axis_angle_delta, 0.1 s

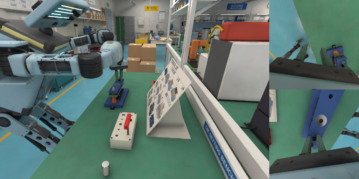R 527 -21 119, 1 1 -100, -96 -29 -1, 19. L 463 182 166, 0 -1 -100, 71 -71 1, 45. Base. Camera 506 -918 449, 13 90 -42, 99 -14 0

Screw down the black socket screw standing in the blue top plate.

right rotation: 0.00 -0.02 1.00 30.0; gripper: 2.7
left position: 0.0 0.0 0.0
base: 0.0 0.0 0.0
